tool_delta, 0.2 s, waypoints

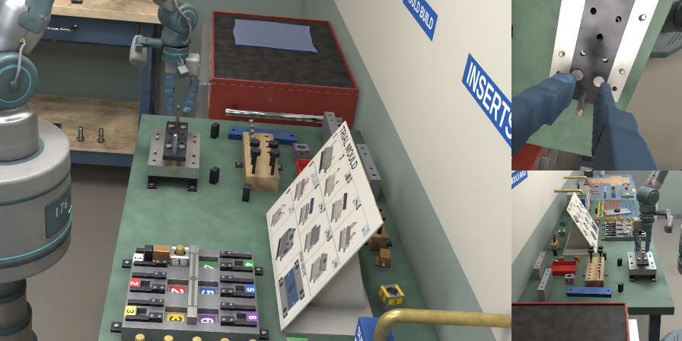R -128 822 1789, 0 100 1, -100 0 -4, 25. Base. Camera 967, 5 48 88, 99 -11 0

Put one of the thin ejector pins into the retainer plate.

R495458476500500500497 B500500500
